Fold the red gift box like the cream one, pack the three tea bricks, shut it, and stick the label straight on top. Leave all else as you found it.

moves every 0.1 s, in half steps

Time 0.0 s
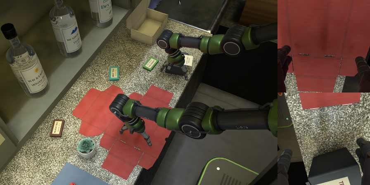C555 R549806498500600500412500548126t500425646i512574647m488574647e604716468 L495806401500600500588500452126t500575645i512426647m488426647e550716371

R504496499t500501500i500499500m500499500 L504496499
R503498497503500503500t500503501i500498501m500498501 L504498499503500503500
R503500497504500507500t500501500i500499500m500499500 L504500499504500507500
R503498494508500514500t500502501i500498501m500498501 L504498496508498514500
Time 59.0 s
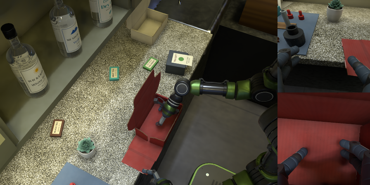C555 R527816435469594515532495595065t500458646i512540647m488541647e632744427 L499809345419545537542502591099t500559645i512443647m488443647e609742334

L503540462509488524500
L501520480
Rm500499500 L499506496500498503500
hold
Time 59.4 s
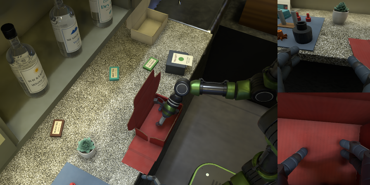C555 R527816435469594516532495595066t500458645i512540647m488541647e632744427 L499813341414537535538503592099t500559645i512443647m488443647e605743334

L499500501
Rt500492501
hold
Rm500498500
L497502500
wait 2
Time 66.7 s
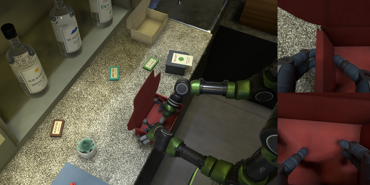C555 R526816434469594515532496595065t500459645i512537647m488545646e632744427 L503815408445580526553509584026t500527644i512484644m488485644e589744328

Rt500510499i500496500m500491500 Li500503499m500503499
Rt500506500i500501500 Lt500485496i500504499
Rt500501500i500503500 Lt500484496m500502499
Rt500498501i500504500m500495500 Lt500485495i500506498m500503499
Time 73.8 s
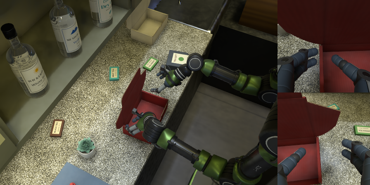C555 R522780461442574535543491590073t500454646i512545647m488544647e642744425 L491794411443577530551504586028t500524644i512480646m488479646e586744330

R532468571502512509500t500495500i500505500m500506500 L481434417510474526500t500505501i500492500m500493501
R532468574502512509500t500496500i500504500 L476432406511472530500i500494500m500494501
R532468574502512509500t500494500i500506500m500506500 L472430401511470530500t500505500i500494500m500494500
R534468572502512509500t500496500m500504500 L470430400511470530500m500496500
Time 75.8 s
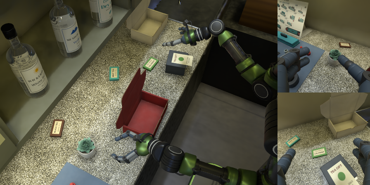C555 R544756516440557556568500573118t500432646i512567647m488567647e639744430 L478761367408538505506500600057t500538645i512463646m488464646e611742321

hold
hold
R502498496 L503500497
hold
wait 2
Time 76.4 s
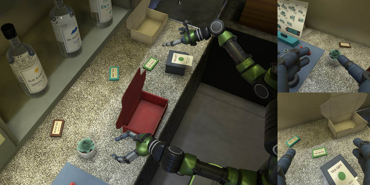C555 R544756516440557556568500573118t500432646i512567647m488567647e639744429 L478761367408538505506500600057t500538645i512463646m488464646e611742321

B501500500
B508499500
B521498501
R497502503 B534497502
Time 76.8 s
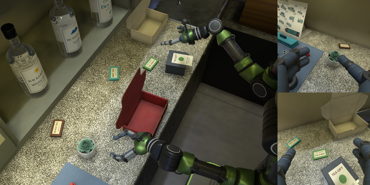C555 R541755518440556556568500573118t500432646i512567647m488567647e635744432 L475760369407537505506499600057t500538645i512463646m488464646e608742323

B542496502
B544495502
B539495502
B529497502
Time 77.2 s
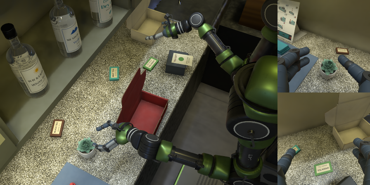C555 R521758530440558555568500574118t500432646i512567647m488567647e620744442 L456762380408538505505500600057t500538645i512463646m488464646e593742333

B515499501
hold
hold
hold
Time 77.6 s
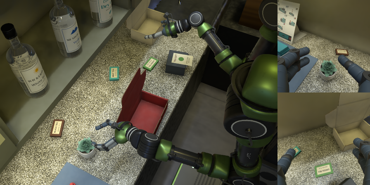C555 R523755529439557556568500574118t500432646i512567647m488567647e617744443 L458761379407537505505499600057t500538645i512463646m488464646e591742335

hold
hold
hold
L499500501
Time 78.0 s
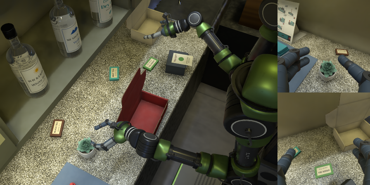C555 R521757530440557555568500574118t500432646i512567647m488567647e617744444 L455762380408538505505500600057t500538645i512463646m488464646e590742335

hold
hold
hold
hold
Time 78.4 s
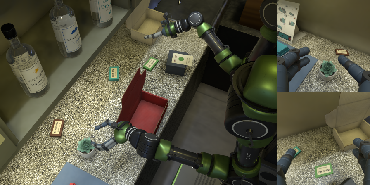C555 R522756529439557556568500574118t500432646i512567647m488567647e617744444 L456761380407538505505500600057t500538645i512463646m488464646e590742335

R499506499499500499500
R500534494493494490500
R502566487487490480500
R505588485484486474500
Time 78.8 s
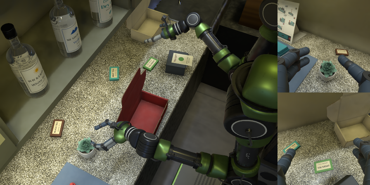C555 R521764528442564550565499576118t500432646i512567647m488567647e616744445 L456761380408538505505500600057t500538645i512463646m488464646e590742335

R505594482483486470500
R504596483483486470500
R502596482483486470500
R501596483483486470500
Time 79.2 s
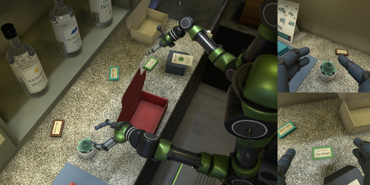C555 R522782525452579538557495582118t500432646i512567647m488567647e612744450 L456761380407538505505500600057t500538645i512463646m488464646e590742335

R501596483482486468500
R502596485480486469500
R504590483483486472500
R503562486488490481500
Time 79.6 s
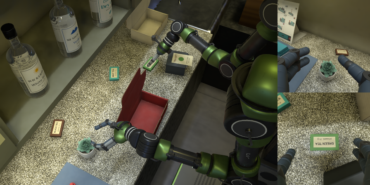C555 R522800522465590525549495587118t500432646i512567647m488567647e606742456 L456761380407538505505500600057t500538645i512463646m488464646e590742335

hold
L503498497
hold
hold
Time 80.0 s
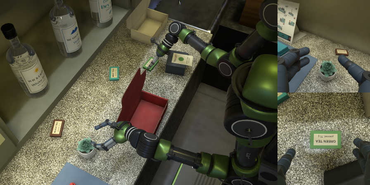C555 R523802522467591523547495588118t500432646i512567647m488567647e605741458 L456761380407538505505500600057t500538645i512463646m488464646e590742335

R484528512i500501500
R466554525t500503501i500498501m500497501
R462564527t500502500i500498500m500497500
R472556520i500499500m500499500
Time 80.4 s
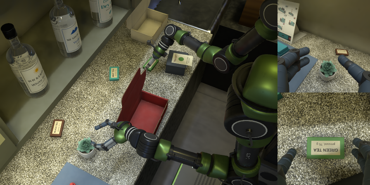C555 R517811525467591523547495588114t500434646i512566647m488565647e600739463 L456761380408538505505500600057t500538645i512463646m488464646e590742335

R487542509t500505501i500497501m500497501
R496530501t500503499i500495499m500497499
R501516499t500503499i500492499
Rt500505499i500491499m500494499
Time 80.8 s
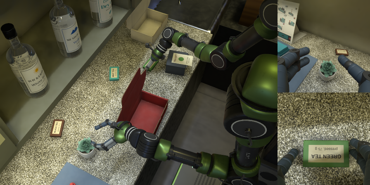C555 R516816526466591523547495588105t500438646i512559647m488561647e597737466 L456761380407538505505500600057t500538645i512463646m488464646e590742335

R501502499t500502500i500501500m500499500
Rt500506501i500498501m500495501
Rt500503500i500497500m500496500
R501500499t500504500i500496500
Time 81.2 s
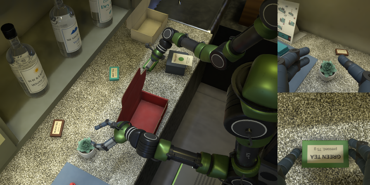C555 R516816526466591523547495588096t500443646i512556647m488557647e597737467 L456761380407538505505500600057t500538645i512463646m488464646e590742335

Rt500503499i500491499m500491499
R501500499t500504500i500496500m500495500
R501500499t500500499i500501500m500499500
Rt500506501i500499501m500498501
Rt500510501i500495501m500494501
Rt500513501i500491501m500491501
Ri500491500
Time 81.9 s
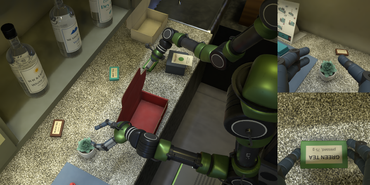C555 R516817526466591523547495588090t500446646i512553647m488553647e596737467 L456761380407538505505500600057t500538645i512463646m488464646e590742335

R501500499t500512500i500490500m500490500
R501492499
R503474497
R512446492i500492500
R526416481i500498500m500487500
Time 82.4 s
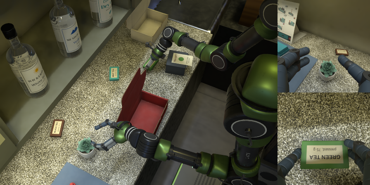C555 R516813526467591523547495588087t500448645i512549647m488554646e598738465 L456761380407538505505500600057t500538645i512463646m488464646e590742335

R538400470
R543396461
R539408448500504500500
R535426432501512501500
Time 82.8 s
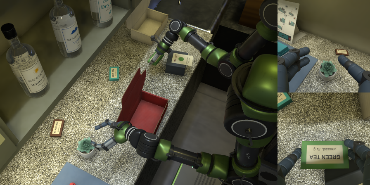C555 R522797521466591524548495588087t500448645i512549647m488554646e606742456 L456761380407538505505500600057t500538645i512463646m488464646e590742335

R529450413501520501500
R523470395503526503500
R518482383503530503500
R512488377504532504500
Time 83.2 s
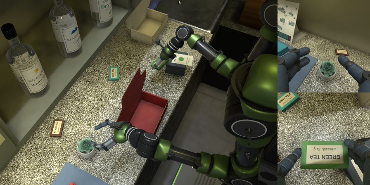C555 R528788503470590530561494579087t500448645i512549647m488554646e618744441 L456761380407538505505500600057t500538645i512463646m488464646e590742335

R504492377501524504500
R497494378501510504500
R485496380499492501500
R477498383499478499500
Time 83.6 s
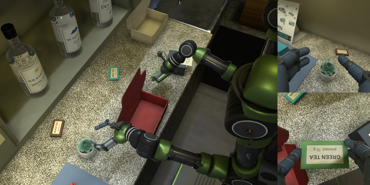C555 R527787481471589534567494574087t500448645i512549647m488554646e631744433 L456761380407538505505500600057t500538645i512463646m488464646e590742335

R470498384497470497500
R462498385499468499500
R460498385496466498500
R458498384496466498500
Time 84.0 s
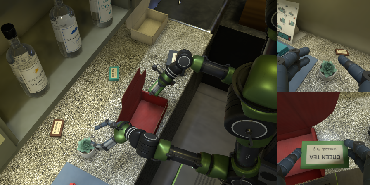C555 R521787460467590527553494585087t500448645i512549647m488554646e632744436 L456761380407538505505500600057t500538645i512463646m488464646e590742335

R458498384496466498500
R458498384497466497500
R466496407497472497500
R481498444
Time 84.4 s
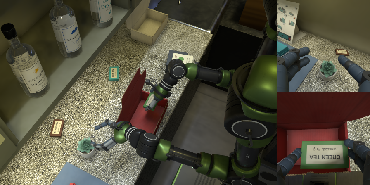C555 R514787441464591520536494593087t500448645i512549647m488554646e625744439 L456761380407538505505500600057t500538645i512463646m488464646e590742335

R494498479497492500500
hold
hold
hold
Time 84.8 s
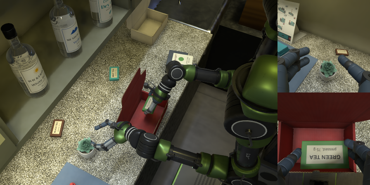C555 R512787436463591517531495595087t500448645i512549647m488554646e624744439 L456761380407538505505500600057t500538645i512463646m488464646e590742335

hold
hold
R503498503
hold
hold
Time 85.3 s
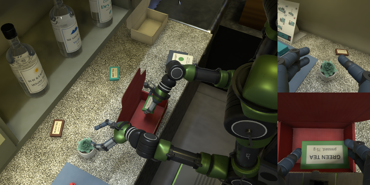C555 R512787437463591517531495595087t500448645i512549647m488554646e624744439 L456761380408538505505500600057t500538645i512463646m488464646e590742335

hold
R477524486
R453550475
R449574474
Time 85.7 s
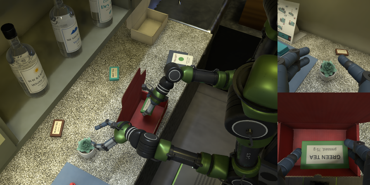C555 R509791435463591517531495595087t500448645i512549647m488554646e621744439 L456761380407538505505500600057t500538645i512463646m488464646e590742335

R464588481
R483598491
R497598497
R504580499
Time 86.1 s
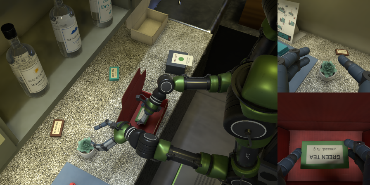C555 R503806433464592517531495595087t500448645i512549647m488554646e615744439 L456761380408538505505500600057t500538645i512463646m488464646e590742335

R506556500t500508500m500490500
R503530500t500503500i500499500m500497500
Rt500499500i500501500m500501500
Rt500498500i500502500m500502500
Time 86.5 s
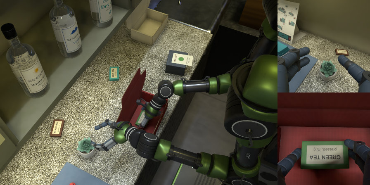C555 R504815433463591517531495595088t500447645i512549647m488555646e614744439 L456761380407538505505500600057t500538645i512463646m488464646e590742335

Rt500497500i500504500m500503500
Rt500496500i500505500m500504500
Rt500490500i500514500m500508500
Rt500492500i500516499m500505500
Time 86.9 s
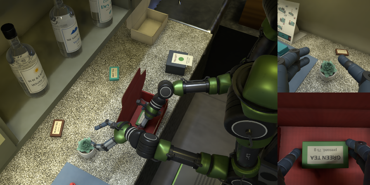C555 R504816433463591517531495595099t500442645i512555647m488561646e614744439 L456761380407538505505500600057t500538645i512463646m488464646e590742335

Ri500514499m500502500
Ri500503500
R503494497i500497500
R504472499
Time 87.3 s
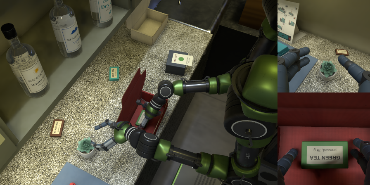C555 R504816433463591517531495595110t500437645i512566646m488563646e614744439 L456761380407538505505500600057t500538645i512463646m488464646e590742335

R506444500i500497500
R510410505
R517390509
R526392525501502504500
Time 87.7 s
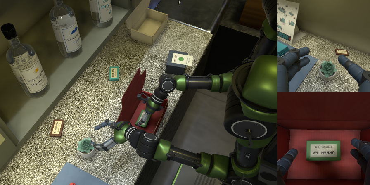C555 R505802433463591517531495595109t500437645i512562646m488563646e618744439 L456761380407538505505500600057t500538645i512463646m488464646e590742335

R531408545503504506500
R536434575504506510500
R538456598505508514500
R542472614508510517500
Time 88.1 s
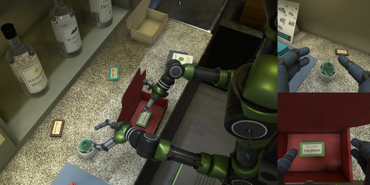C555 R510789443459589519534496594109t500437645i512562646m488563646e625744439 L456761380407538505505500600057t500538645i512463646m488464646e590742335

R542474619508510517500
R543476621508510517500
R542476619508510517500
R543476618509510519500
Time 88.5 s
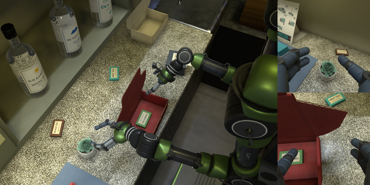C555 R518784467450583525540496591109t500437645i512562646m488563646e631744434 L456761380407538505505500600057t500538645i512463646m488464646e590742335

R540474618509512519500
R539476616508512517500
R529476614508512517500 L496502496500502497500
R504476605509510522500 L465522483498510489500
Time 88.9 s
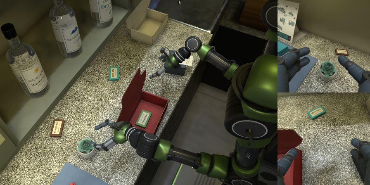C555 R524779489443575532547498588109t500437645i512562646m488563646e630744431 L456761380408538505505500600057t500538645i512463646m488464646e590742336

R473476592513510526500 L429544467495518477500
R437476579516512529500 L404560455496524469500
R417478563516512529500 L403560453496526466500
R435484538510508520500 L432540465497518476500
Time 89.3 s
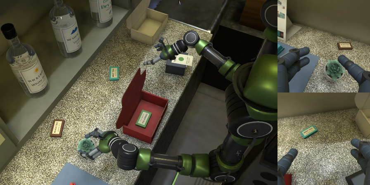C555 R515775505433562542553499585109t500437645i512562646m488563646e623744436 L442771373416553516518500598058t500538645i512463646m488464646e571744341

R468490516505504512500
L499502493
hold
hold
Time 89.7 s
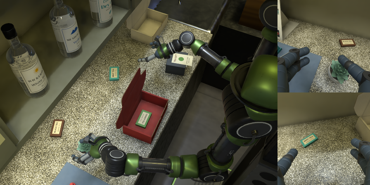C555 R511774507431557545554500584109t500437645i512562646m488563646e622744438 L438774371420557518522500598058t500538645i512463646m488464646e565744342

hold
hold
R496502498 L496502501
hold
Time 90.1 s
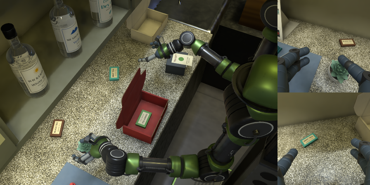C555 R510774507431557544554500584109t500437645i512562646m488563646e622744438 L438774371420557518522500598058t500538645i512463646m488464646e565744342

L501498501
hold
R503498500
hold
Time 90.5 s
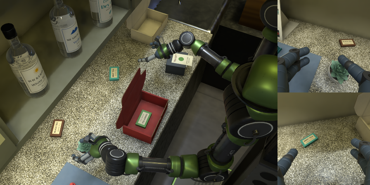C555 R510774507431557544554500584109t500437645i512562646m488563646e622744438 L437774371420557518522500598058t500538645i512463646m488464646e565744342

hold
hold
R501498499
Re499508501 Le497508500
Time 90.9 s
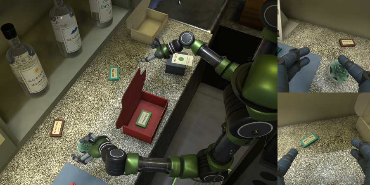C555 R510774507431557544554500584109t500437645i512562646m488563646e621744438 L437774372420557518522500598058t500538645i512463646m488464646e565744342

Re499516501 Le497516500
Re499522501 Le497522500
Re497524503 Le496524501
Re497528503 L501496499e494528500
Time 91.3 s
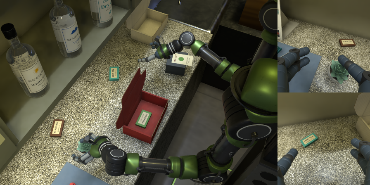C555 R510774507431558544554500584109t500437645i512562646m488563646e621748438 L437774371420557518522500598058t500538645i512463646m488464646e565748342

Re496532504 Le494532500
R501496499e496538504 Le493536501
Re494540505 Le492540500
Re493544507 Le490544501
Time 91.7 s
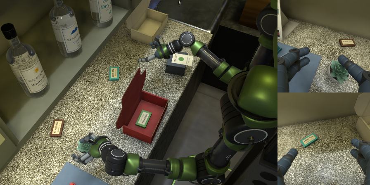C555 R510774507431558544554500584109t500437645i512562646m488563646e621754438 L437774371420557518522500598058t500538645i512463646m488464646e564754342

Re491548508 L501496499500500500500e489546500
Re491550508 Le487548501
Re490550509 Le486548499
Re488550511 L501498501e484548501
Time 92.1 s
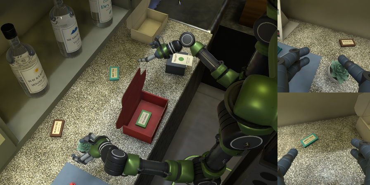C555 R510774507431557544554500584109t500437645i512562646m488563646e620763440 L437774371420557518522500598058t500538645i512463646m488464646e562763342

R503498500e488550511 Le484548501
Re487550512 Le482548501
Re485550514 L501498499e482548501
Re484550515 Le479548501
